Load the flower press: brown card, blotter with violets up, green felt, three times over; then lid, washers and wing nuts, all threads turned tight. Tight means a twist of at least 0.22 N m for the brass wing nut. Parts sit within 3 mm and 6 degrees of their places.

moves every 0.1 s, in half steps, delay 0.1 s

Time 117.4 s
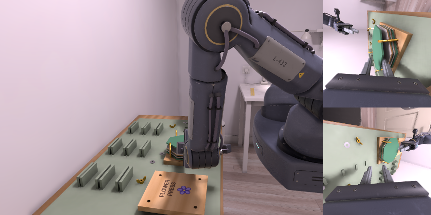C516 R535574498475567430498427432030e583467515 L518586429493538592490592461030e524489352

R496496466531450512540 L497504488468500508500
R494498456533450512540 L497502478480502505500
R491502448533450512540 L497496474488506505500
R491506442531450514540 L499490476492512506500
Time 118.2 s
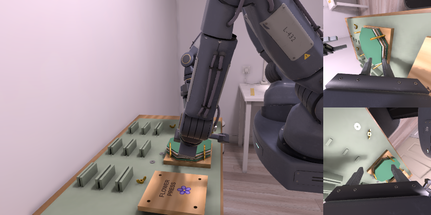C516 R532575480502591459562466429084e580460498 L517584423499565576469572438030e535472359

R489518453531450512500 L504476496475550523500
R488520461531450514500 L504482498475550523540
R490522468531452514500 L504484500473552524540
R493520480527458511500 L506488502473552522540
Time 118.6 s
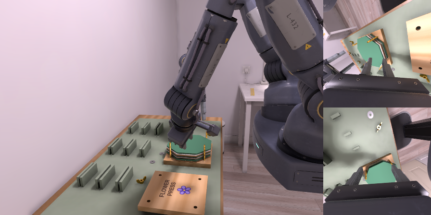C516 R529579469504598482586487451084e575460484 L517579421511578562438554443030e542464367

R495516490521466509500 L504492504473552524540
R498510498514476507500 L502498504475550523540
R502506500508486504500 L502500506475550523537e519490557
L502504506475550521500
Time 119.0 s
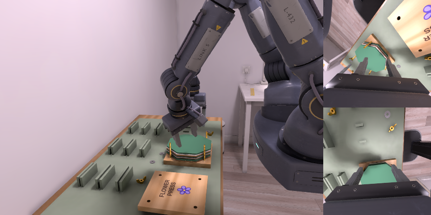C516 R527583467500600498596499473084e572460474 L518578422516590541413533463061e547461377

L500508504475550521500
L498510502475550523500
L500512502475550523500
L500514500475546521500
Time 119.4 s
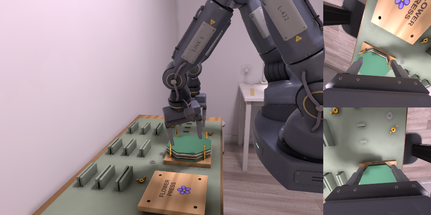C516 R527583467500600500597500475084e572460473 L517580423512597519401514494084e551459388

L498514498479538517500
L498512498485528513500
L500506498492518508500
L502502498496508504500
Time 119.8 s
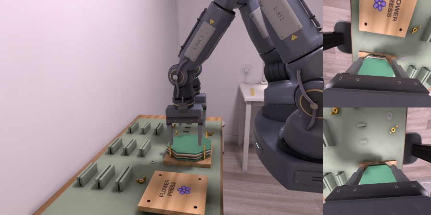C516 R527583467500600500597500475084e572460473 L516583423501600501403501522084e555460399

hold
hold
hold
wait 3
R502504500 L502504500
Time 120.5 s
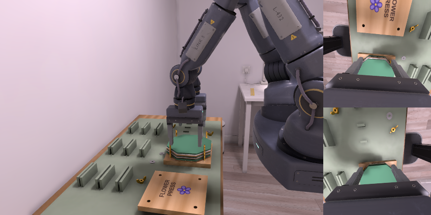C516 R527583467500600499597500475084e572460473 L516583423500600500403500524084e555460399

R502510500 L502512500
R502522500 L502522500
R502530498 L502530500
R502536498 L504536500
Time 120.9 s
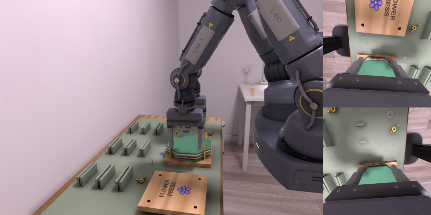C516 R527587467500600500597500475084e569462473 L516587423500600500403500524084e552462401

R502538498 L504538500
R502540498 L502540502
R502540498 L502540500
R502536500 L502536500e481524521
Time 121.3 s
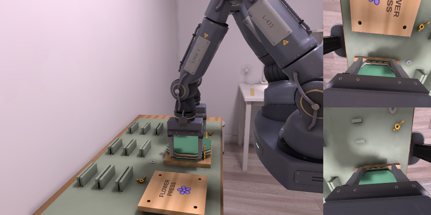C516 R527595466500600499597500475084e564466472 L517595423501600500403501524084e549466404

R502528500 L502528502
R502516496 L502516504
R500506492 L502506506
R499500490 L504500508
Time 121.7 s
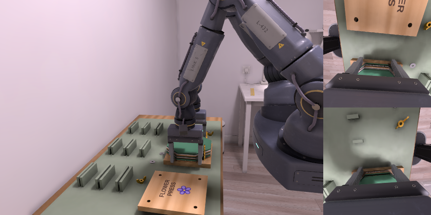C516 R527600466500600499597500475084e560470471 L517600424501600500403501524084e545470408

R499498490 L504500508
L502498506
hold
R502500500 L502498500
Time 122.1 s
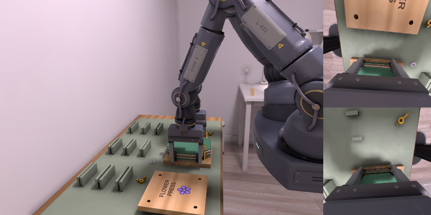C516 R527600465500600500597500475084e560470470 L517600425500600500403500524084e546470408

R502498502 L502496498
R504490508 L500490492
R505478514 L499480486
R505458512 L499460486
R504442508 L499442488
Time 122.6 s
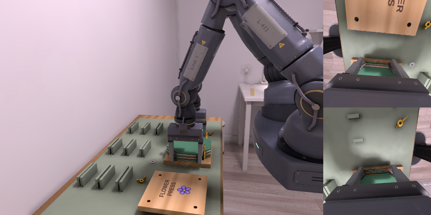C516 R527598466500600499597500475084e561469471 L517598423500600500403500524084e546469407

R504440502e542466500 L497440482
R500448492e536474492 L494446466
R490456459e523484477 L484456435
R480462425 L475464401
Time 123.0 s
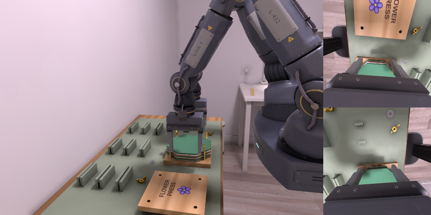C516 R527586466500600499597500475084e571461471 L515585418500600500403500524084e553460395

R470474384 L467474370
R462484350502500500526 L460484348500500500526e491492410
R457498332 L459496340e483502417
R457510332 L459508342
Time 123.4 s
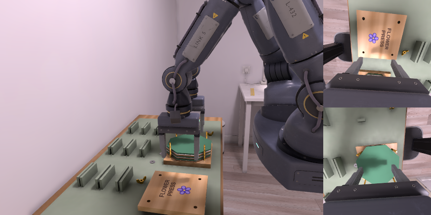C516 R521581445500600500597500475084e570463460 L509581395501600501403500524084e552458381

R464526356 L464522364
R471536381 L472532387
R482538425 L482536429
R490534462 L492532462
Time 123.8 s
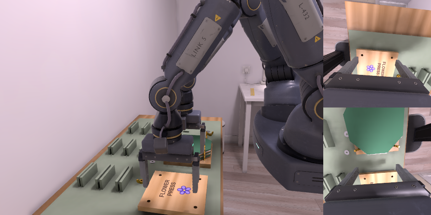C516 R513586414501600501597500475110e564474440 L501585365501600501403501524110e545462367

R497522488 L497522486
L500512496
R502502502
hold
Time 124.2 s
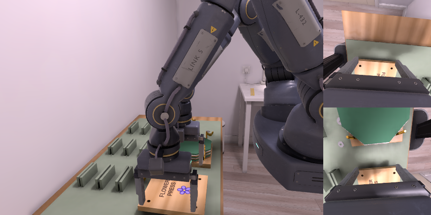C516 R512591408500600500597500475110e562479437 L499591360501600500403500524110e541466364

hold
hold
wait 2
R502498506 L502498504
L502498506
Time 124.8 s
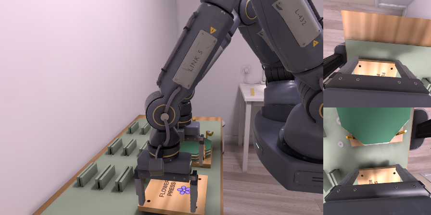C516 R512591409500600500597500475110e562479437 L499591360500600500403500524110e541466364

hold
L504498502
hold
hold
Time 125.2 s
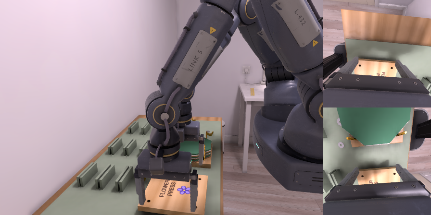C516 R512591409500600500597500475110e562479437 L500591360501600500403500524110e541466365

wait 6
R504504502 L502504502
R504512502 L502512502
R502526500 L502526500
R502536500e489522487 L502534500
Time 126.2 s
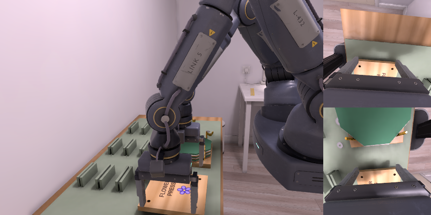C516 R512593409500600500597500475110e561479437 L500593360501600500403501524110e540466365

R502540500e489524485 L502538500
R502536500 L502536502
R500522496 L504524508
R502512492 L505512512
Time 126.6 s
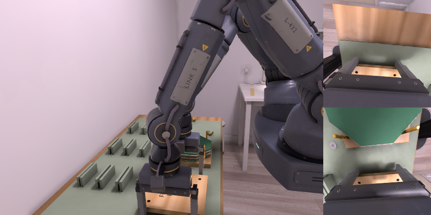C516 R512601409500600500597500475110e559484434 L500601360501600500403501524110e535471364

R499504486 L505502516
R499500486 L505500516
R500498492 L505498512
R500498492498500502500
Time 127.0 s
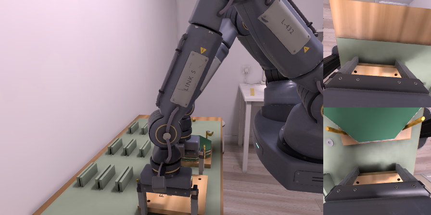C516 R511602407501600501597500476110e558486433 L500602362500600500403500524110e534472366

R500494492 L505494512
R499488490 L505490512
R499474490 L505476512
R500458492 L507460512502500500500
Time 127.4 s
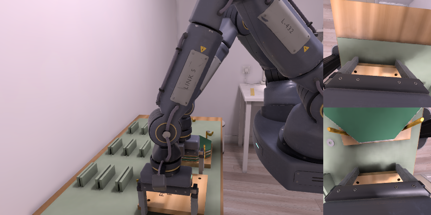C516 R511600407500600501597500476110e559485433 L500600362500600499403500524110e535471366

R502444498 L507446520e537466510
R505434510 L512438529e543462516
R510430534 L517434553
R517434557 L524438577
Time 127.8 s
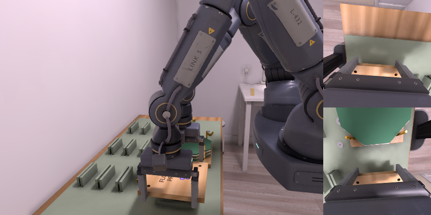C516 R512589411500600501597500476110e563476438 L501588366500600499403500524110e543463369

R525448585 L530450605
R530462605 L535464626
R535478620e522456577 L540480640
R537488628e520464579 L542490648
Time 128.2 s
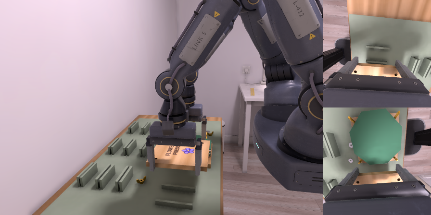C516 R517582430500600501597501476110e567468448 L506581385500600499403501524110e550459376

R535498624e514472577 L540498646
R535504620e510480578 L540504642
R530506601e508488566 L535508622
R524506579e505494552 L529508599
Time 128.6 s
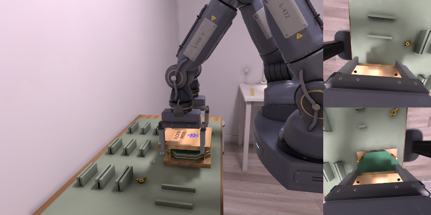C516 R525582457500600501597501476110e571461464 L514582412501600498403501524110e554459392

R515506547 L520506567
R505504520 L510504541
R500500502 L505500522
hold
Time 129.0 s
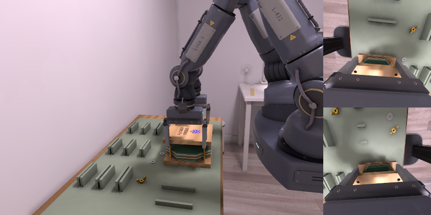C516 R528584467500600501597501476110e572460472 L517584422501600499403501524110e555461400

R499496490
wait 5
R497498490 L503498510
R497500488 L503500510
R497504488498500502500 L502504508502500504500
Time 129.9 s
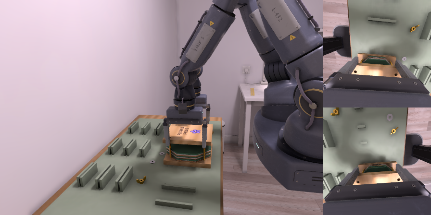C516 R528584467500600501597501476110e571461472 L517584423501600499403501524110e555461401

R497508488 L502508508
R497512488 L503512510
R499514488 L503516510
R497516490 L503516510
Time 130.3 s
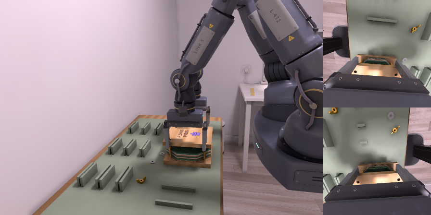C516 R528587467499600501597501476110e569462471 L516587422500600499403500524110e553462402

R499518490 L503516510
R499518490 L503518510
R499516488 L503516510
R499512488 L503512510
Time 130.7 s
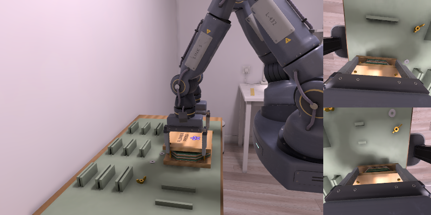C516 R528591467499600501597501476110e567464471 L516591422500600499403500524110e551464404

R499506490 L503506510
R500500494 L502500508
R500498498 L500496502504500502500
R502494504 L500494496
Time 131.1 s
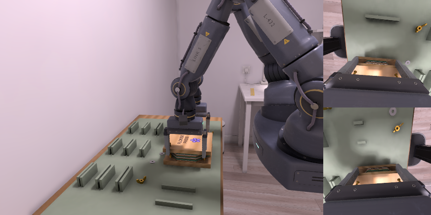C516 R528593467499600501597502476110e565465471 L516592422500600499403500524110e550465404

R505488510498500500460 L497488490502500502460e505492490
R505476512498500500460 L499472488500500502460e517484487
R503466510500500500460 L498454496500500500460e525478483
R503468516500498500500 L486442505500500500460e525478481
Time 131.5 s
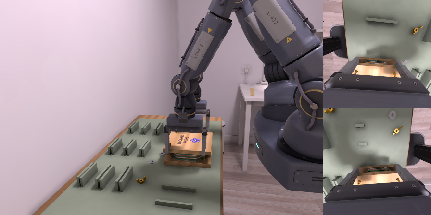C516 R528588469499600500597501476105e569462474 L516587421499600500403499524093e553462401

R502478530500492500460 L471438516500500500460e519484485
R500490570500484500460 L442438531500500500460e502498496
R498496608500476500460 L416444545500500500468e481516511
R498506648500468500471 L403466549e459534526
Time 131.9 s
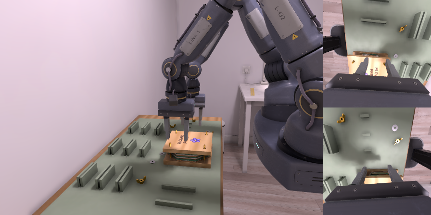C516 R528586479499600500599501484054e571461479 L507576425499600500403499524043e555460399

R499514666500464500500 L410494547500500498500e448548535
R499524670502464498500 L430534536
R499532668502462500500 L449570525
R500538642502462500500 L473598512500498500500
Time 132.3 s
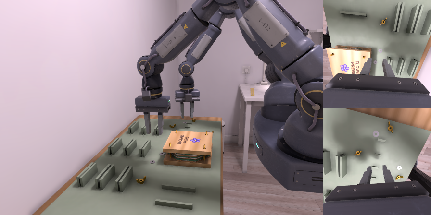C516 R527589513500600500600500509032e573466501 L490578434500600500403501524032e546469405

R502540616500464500500e490550569 L488606505
R500534566500470500500e486540541 L498582500
R502526530502478500500 L502550498
R500514508502488500500 L504520498
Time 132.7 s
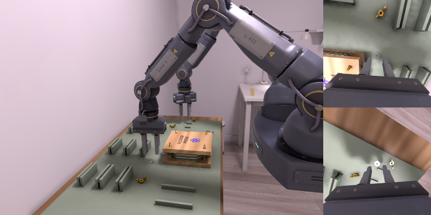C516 R527597534500600499595500532032e572476516 L487597436501600499403501523032e536481411

L504506498
R500500498
hold
hold
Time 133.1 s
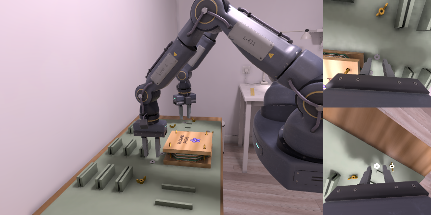C516 R527599535500600500594500535032e571477517 L487599436500600500403500523032e535483412

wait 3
R502498494 L500498494
hold
hold
R500496498
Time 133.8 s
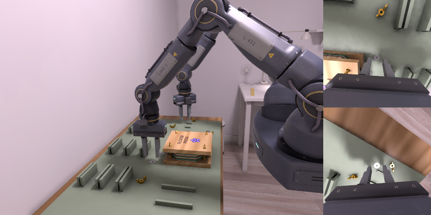C516 R527599534500600500594500535032e571477516 L487599435500600500403500523032e535483412

hold
hold
R502498498
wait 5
R502508498
R502518498
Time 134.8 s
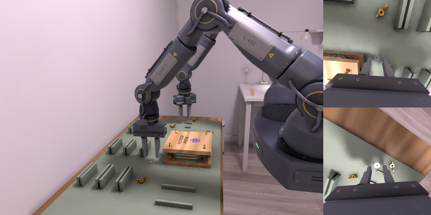C516 R527599534500600500594500535032e570477517 L487599435500600500403500523032e535483412

R502526498
R502526498
R502520498
R502512498
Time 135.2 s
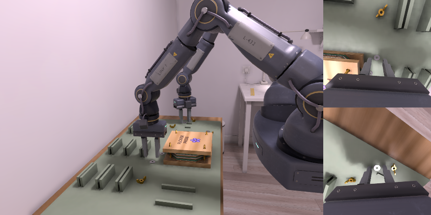C516 R527604534500600500594500535032e568480517 L487599435500600500403500523032e535483412

hold
R502504498500500500468
hold
hold
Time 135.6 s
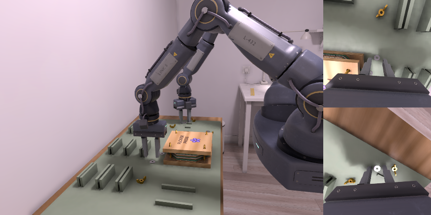C516 R527605534500600500594500535032e568481518 L487599435500600500403500523032e535483412

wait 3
R502502498
R502496496
R502486492
R497464478
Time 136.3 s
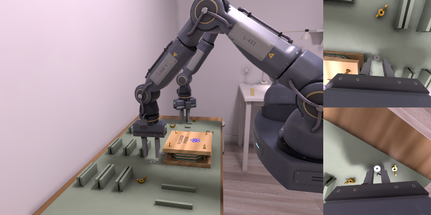C516 R527605534500600500594500535019e568481518 L487599435500600500403500523032e535483412

R494444458
R484430423500502500500
R478428389500504500500
R470428359500504500500
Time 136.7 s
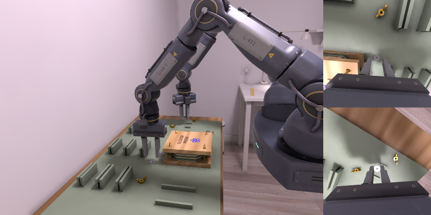C516 R524593522500600500594500534019e571471508 L487599435500600500403500523032e535483412

R469434343500506500500
R467442334500506500500e491470408
R467452338500506498500e485480411
R468464348e482492421
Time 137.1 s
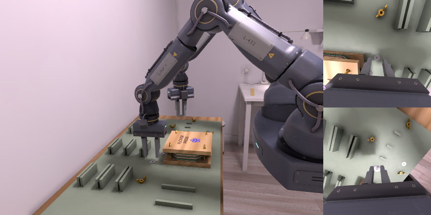C516 R517580491500600500595500531019e571464490 L487599435500600500403500523032e535483412

R473474365498504500500e482500433
R481486401498506500500
R488496435
R494508464500502502500
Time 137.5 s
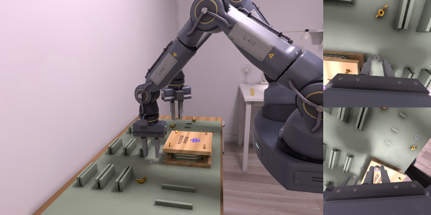C516 R512576467500600500596500527019e568463480 L487599435500600500403500523032e535483412

R499516486500502502500
R502518498
R502516500
R502510500
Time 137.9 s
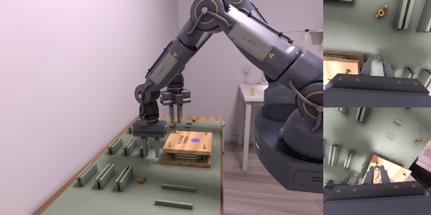C516 R511578463500600500597500526019e566465477 L487599435500600500403500523032e535483412

R502504500
hold
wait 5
R502500502
hold
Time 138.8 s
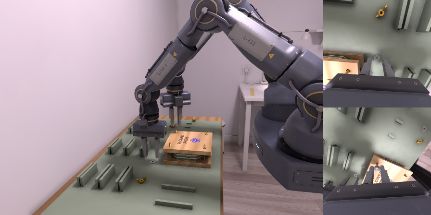C516 R511580463500600500597500526019e565466477 L487599435500600500403500523032e535483412

hold
hold
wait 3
R502504498 L502508500
R502512498 L502518500
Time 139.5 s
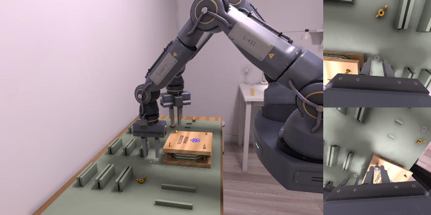C516 R511580463500600500597500526019e565466477 L487599435500600500403500523032e535483412

R502522500 L502528500
R502524500 L502528498
R502520500 L502520498
R502514498 L504510498
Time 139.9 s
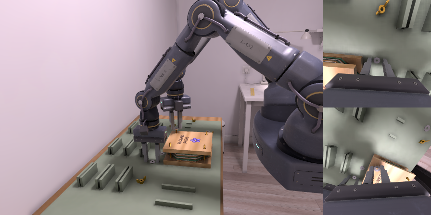C516 R511585463500600500597500526019e562468477 L487605435500600500403500523032e533486413

R502506500 L504504500
R502502500
hold
hold
R500506500
